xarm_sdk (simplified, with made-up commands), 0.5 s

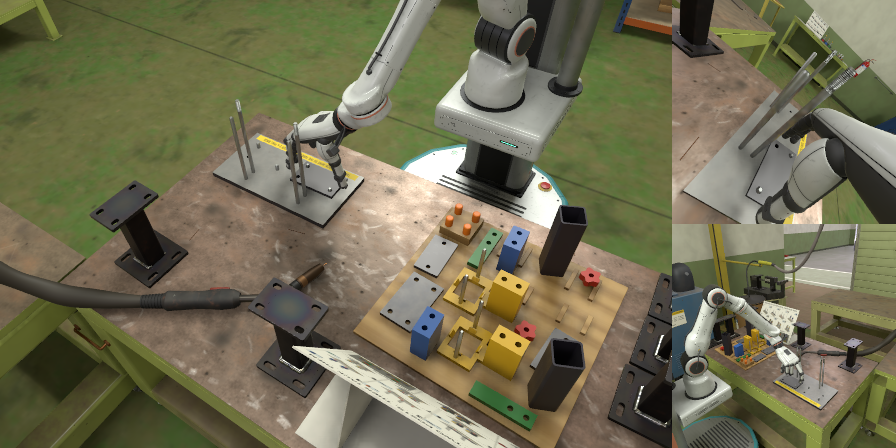R 519 -261 61, -4 -3 -100, 2 -100 3, 131, tips 22 -8 177, 34 143 179, 9 145 178, -14 57 92, -30 56 83. Base. Camera 1273 365 981, -52 -40 -76, -56 83 -5
arm.set_servo_cartesian([518.7, -260.7, 60.6, 178.5, 2.2, 1.1])
arm.set_gripper_position(818)
arm.move_thumb(21.6, -8.3, 177.1)
arm.move_index(33.9, 143.4, 178.7)
arm.move_middle(9.1, 145.0, 178.1)
arm.move_ring(-13.7, 57.0, 92.4)
arm.move_little(-30.1, 55.9, 83.3)
base.move(0.0, 0.0, 0.0)

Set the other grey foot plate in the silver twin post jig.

arm.set_servo_cartesian([528.4, -164.8, 92.9, 178.4, -0.7, -1.2])
arm.set_gripper_position(850)
arm.move_thumb(21.6, -12.7, 176.3)
arm.move_index(33.9, 146.2, 178.1)
arm.move_middle(9.2, 145.8, 178.1)
arm.move_ring(-14.7, 57.0, 93.8)
arm.move_little(-30.4, 54.9, 84.3)
base.move(0.0, -0.1, 0.0)
